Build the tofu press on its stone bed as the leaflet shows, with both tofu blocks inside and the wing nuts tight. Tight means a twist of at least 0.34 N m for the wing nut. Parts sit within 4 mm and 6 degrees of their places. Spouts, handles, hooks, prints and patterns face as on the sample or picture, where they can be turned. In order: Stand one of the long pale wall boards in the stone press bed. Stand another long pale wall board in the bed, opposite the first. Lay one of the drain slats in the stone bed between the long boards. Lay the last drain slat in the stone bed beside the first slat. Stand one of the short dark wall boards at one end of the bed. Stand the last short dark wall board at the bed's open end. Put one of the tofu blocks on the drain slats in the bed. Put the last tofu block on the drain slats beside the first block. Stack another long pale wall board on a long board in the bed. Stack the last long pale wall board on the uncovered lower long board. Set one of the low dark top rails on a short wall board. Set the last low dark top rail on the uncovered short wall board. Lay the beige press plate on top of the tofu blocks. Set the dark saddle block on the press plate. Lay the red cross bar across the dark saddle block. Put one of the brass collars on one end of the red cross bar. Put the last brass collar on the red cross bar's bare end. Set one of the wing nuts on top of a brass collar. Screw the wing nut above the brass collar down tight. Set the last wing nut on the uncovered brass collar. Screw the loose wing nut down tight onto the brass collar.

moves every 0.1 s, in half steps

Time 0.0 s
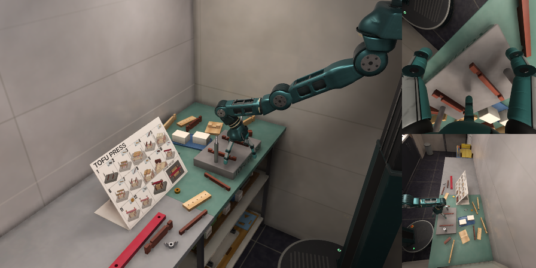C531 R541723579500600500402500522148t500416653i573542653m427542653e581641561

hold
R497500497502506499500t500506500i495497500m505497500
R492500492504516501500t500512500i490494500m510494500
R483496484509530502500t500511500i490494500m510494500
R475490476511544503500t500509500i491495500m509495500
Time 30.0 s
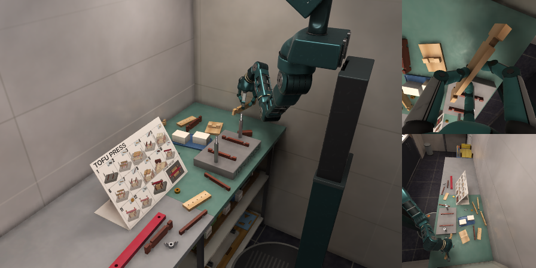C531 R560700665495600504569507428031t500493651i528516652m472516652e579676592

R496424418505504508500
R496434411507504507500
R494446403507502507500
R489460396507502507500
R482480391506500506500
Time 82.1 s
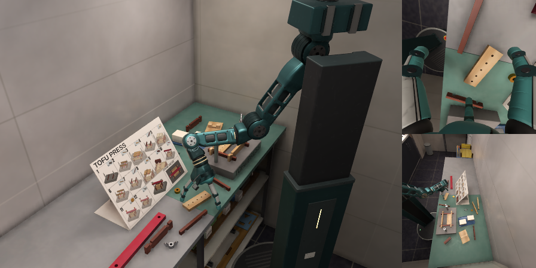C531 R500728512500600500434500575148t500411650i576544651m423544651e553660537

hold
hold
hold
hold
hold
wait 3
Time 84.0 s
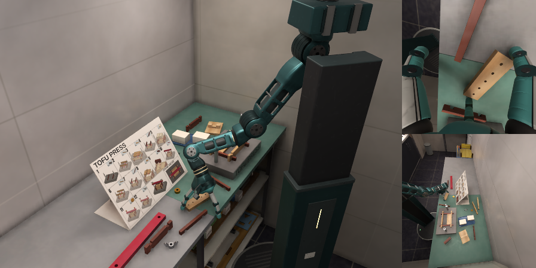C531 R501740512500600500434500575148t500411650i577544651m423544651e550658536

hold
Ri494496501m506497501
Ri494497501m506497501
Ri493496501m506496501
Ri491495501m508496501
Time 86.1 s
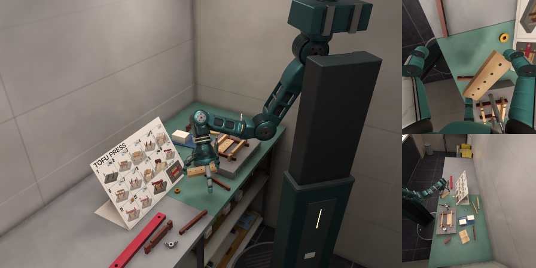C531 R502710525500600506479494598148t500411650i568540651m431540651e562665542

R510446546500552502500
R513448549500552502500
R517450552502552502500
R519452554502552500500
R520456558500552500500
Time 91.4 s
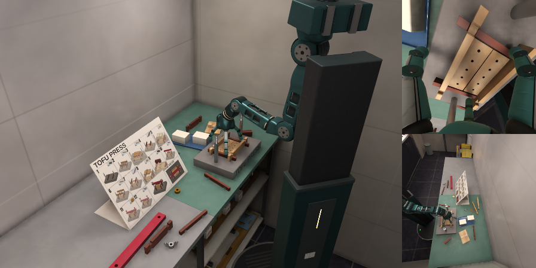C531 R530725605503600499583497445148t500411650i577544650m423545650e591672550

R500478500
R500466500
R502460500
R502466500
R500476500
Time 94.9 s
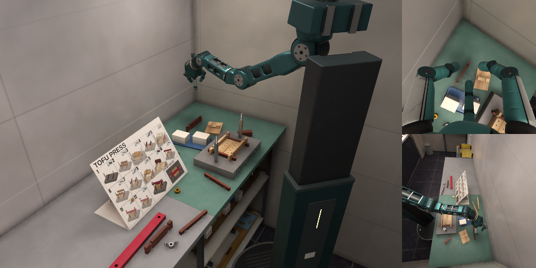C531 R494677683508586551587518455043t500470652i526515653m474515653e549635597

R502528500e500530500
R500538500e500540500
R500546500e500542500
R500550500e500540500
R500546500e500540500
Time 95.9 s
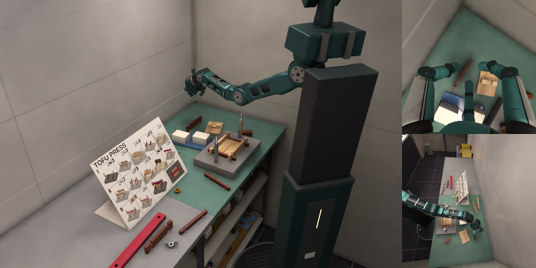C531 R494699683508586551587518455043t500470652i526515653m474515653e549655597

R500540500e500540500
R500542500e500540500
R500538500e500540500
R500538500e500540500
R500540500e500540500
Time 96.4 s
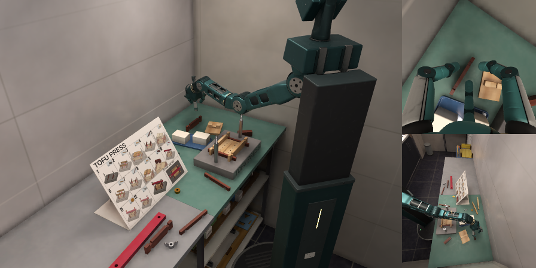C531 R494710683508586551587518455043t500470652i526515653m474515653e549666597

R500540500e500540500
R500538500e500540500
R500538500e500540500
R500538500e500540500
R502540500e500540500
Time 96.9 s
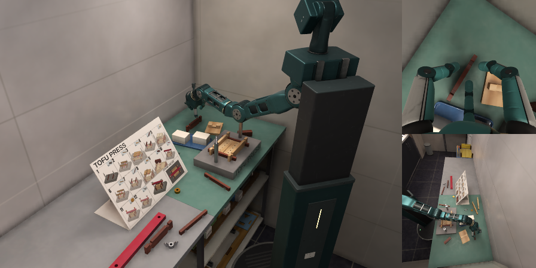C531 R494720683508586551587518455043t500470652i526515653m474515653e549676597

R502536500e500540500
R500530500e500538500
R500518500e498530502
hold
hold
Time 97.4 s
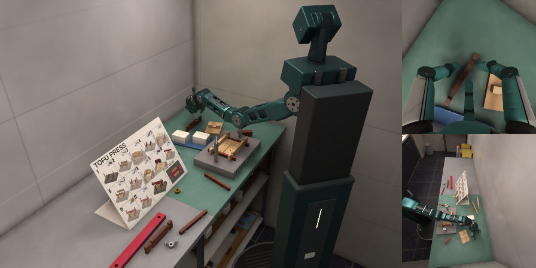C531 R494725684508586551587518455043t500470652i526515653m474515653e549685597

hold
hold
R500506500
R498518498
R498532498500500498500
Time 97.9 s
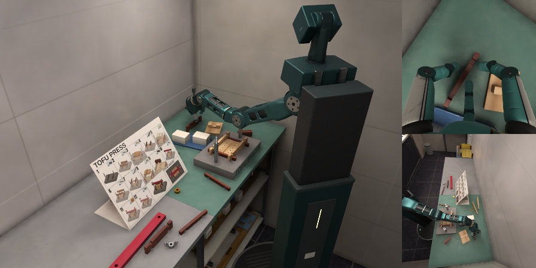C531 R494728683508586551587518455043t500470652i526515653m474515653e549684597

R498542498
R500544500
R500538500
R500526500
R500512500
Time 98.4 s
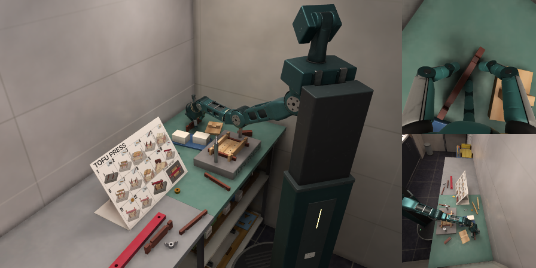C531 R493737683509586551588518455043t500470652i526515653m474515653e548684597

R500504500
hold
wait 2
Rt500509500i491495500m499501500
Rt500514502m509495500
Rt500515501m511494500
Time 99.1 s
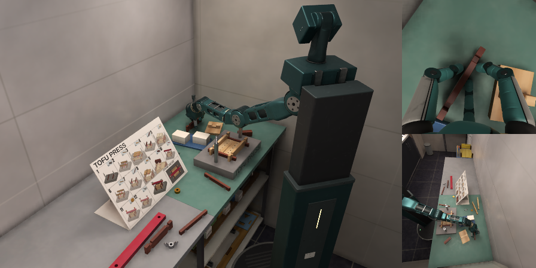C531 R493737683509586551588518455028t500481654i519511653m478513653e548684597

Rt500512500
Rt500508499
Rt500511496i497498499m504498499
Rt500515493i496497498
Rt500517491i494497498
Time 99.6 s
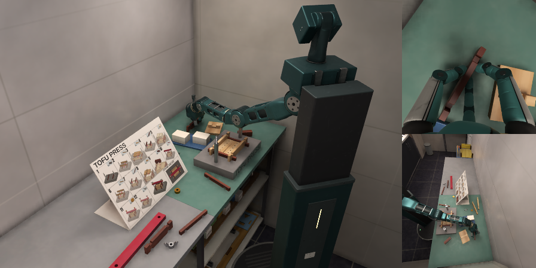C531 R493737683509586551587518455021t500487654i519511653m482510654e548684597

Rt500519489i493496497
Rt500521487i491495496
Rt500522486i490494496
hold
hold
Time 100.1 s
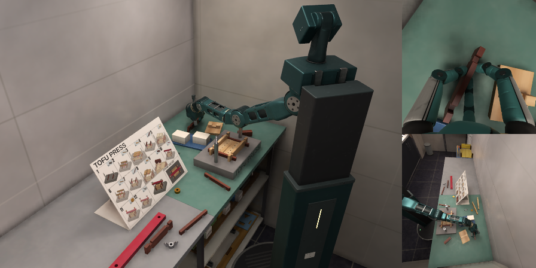C531 R493737683509586551587518455020t500488653i519511653m481511654e548684597

R500496500
R500486500e500486500
R500472500e500470500
R500460500e500460500
R500454498e500460498
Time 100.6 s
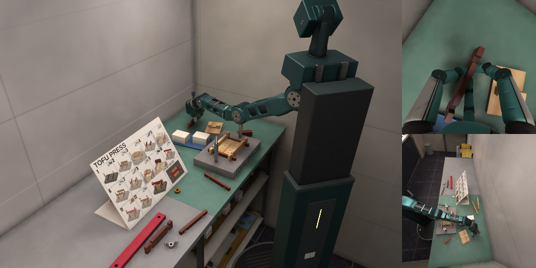C531 R493730683509586551587518455020t500488652i518511653m481511654e548679597

R500448500e500460498
R500452500e500460500
R500458500e500460500
R502460500e500460500
R502458500e500460500
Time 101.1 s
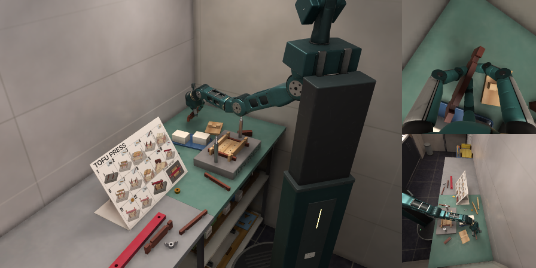C531 R493718683509586551587518455020t500488652i518511653m481511654e548668597

R500460500e500458500
R500460500e500458500
R500460500e500460500
R500458500e500460500
R500460500e500460500
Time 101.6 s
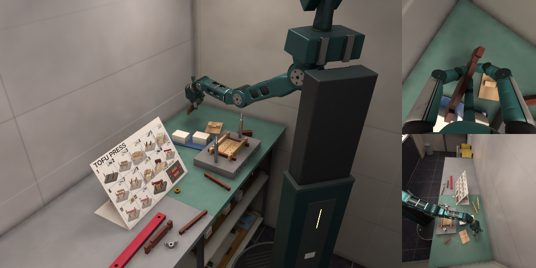C531 R493707683509586551587518455020t500488652i518511653m481511654e548657597

R500460500e500460500
R500462498e500460500
R500460500e500458500
R500460500e500458500
R500458500e500460500
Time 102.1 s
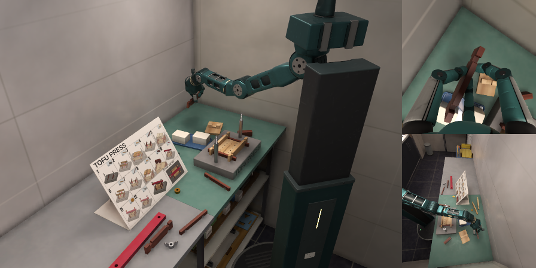C531 R493697683509586551588518455020t500488652i518511653m481511654e548646597

R500460500e500460500
R500460500e500460500
R500462500e500460500
R500470500e500460500
R502482500e500468500
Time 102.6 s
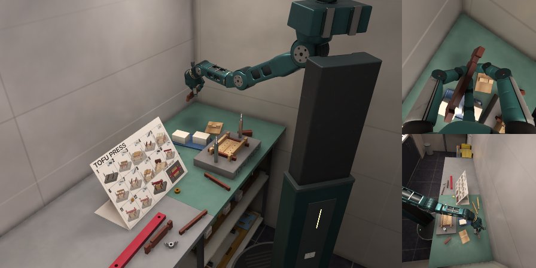C531 R493687683509586551588518455020t500488652i518511653m481511654e548636597

hold
hold
R500500500
hold
hold
R506502491501496496500
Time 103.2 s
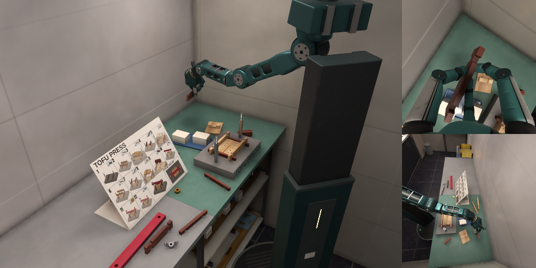C531 R494687683509586551587518455020t500488652i518511653m481511654e548634597

R513504482501488492500
R522512465500478488500
R529518452500472488500
R535524441500466488500
R536524437499464492500
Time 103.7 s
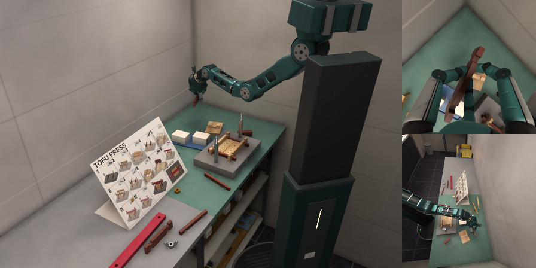C531 R499691673506584553596509474020t500488652i518511653m481511654e557648589

R539526432501462494500
R540524426501462496500
R544522425500462498500
R546522423500462500500
R551524422500462500500
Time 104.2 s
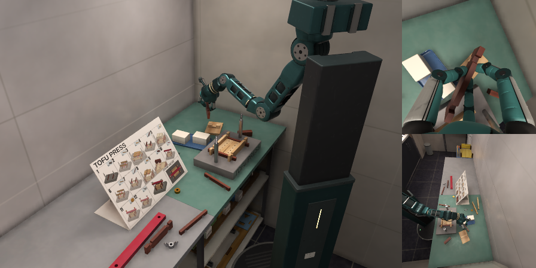C531 R510697654489584554599507509020t500488652i518511653m481511654e574664574

R556522425498462498500
R558522427499462496500
R557522433499462496500
R555524441499462494500
R554522449499462492500
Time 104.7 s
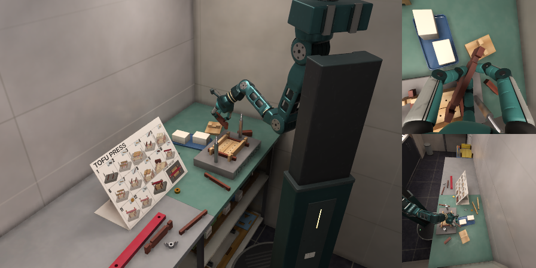C531 R524703634474584547590504543020t500488652i518511653m481511654e588671560

R549520454501464492500
R546520461502464490500
R541518465502464490500
R538516468501464492500
R534516472501464492500
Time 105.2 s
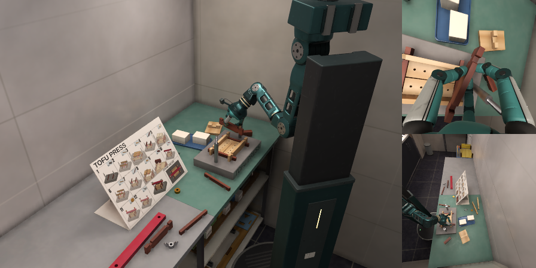C531 R536708623465585539570496571020t500488652i518511653m481511654e593672554

R527518476501468494500
R517524487501480496500
R509528494501490496500
R502518498
R500506500
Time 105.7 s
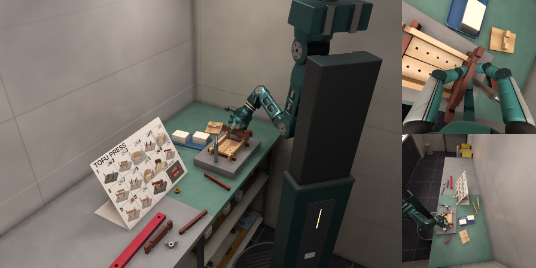C531 R540714620462586533557493582020t500488652i518511653m481511654e594672553

hold
hold
R500500500498498502500
R502502502493498503500
R502506502491498503500
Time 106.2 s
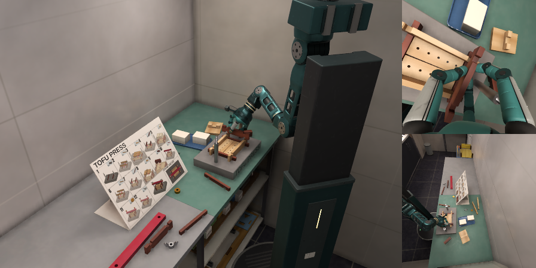C531 R540714620461587530556496583020t500488652i518511653m481511654e593672554

R502508502493498503500
R500512502495498503500
R500516500
R502518500
R502518500
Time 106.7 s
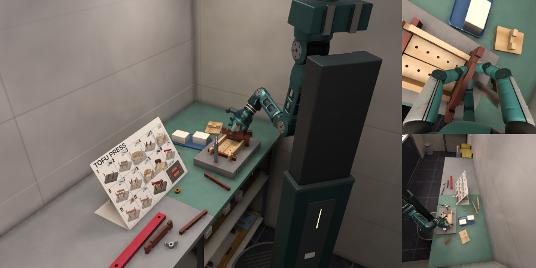C531 R540718620459587528555500583020t500488652i518511653m481511654e593672556

R500516500
R500516500
R500510500
hold
hold
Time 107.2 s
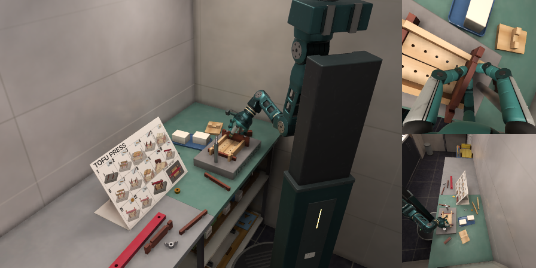C531 R540721620459587528555500583020t500488652i518511653m481511654e593672556

Rt500487498i511506500m489506500
Rt500489497i511506499m489506499
Rt500489496m489506499
Rt500487500i506503500
Rt500493503i501500500m500500499
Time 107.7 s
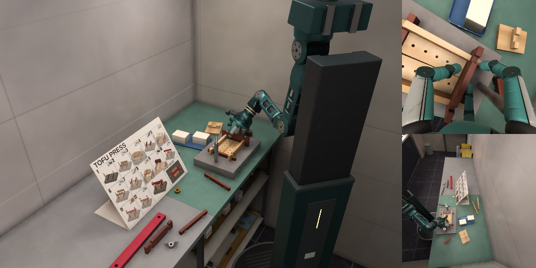C531 R540721620459587528555500583048t500472649i529517653m470517653e593672556

Rt500498503i498499500m502499500
Rt500502502
Rm502499500
hold
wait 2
R500484500
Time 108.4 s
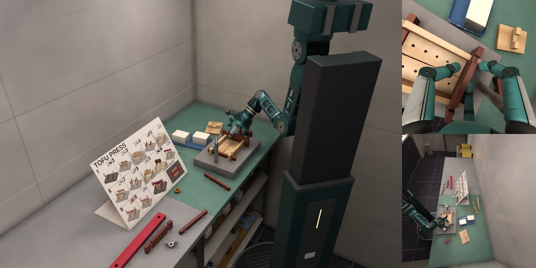C531 R540721620459587528555500583043t500472652i527516652m473516653e593672556

R500468498
R502452490498504498500
R503444474497508493500
R496454444496510491500
R488472419495512493500
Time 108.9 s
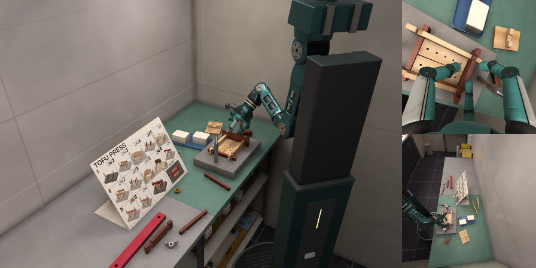C531 R540709614464589528559499581043t500472652i527516652m473516653e594672552

R484484410495512493500
R484490418495510495500
R488494441494508497500
R492498464496506497500
R495500485498504500500
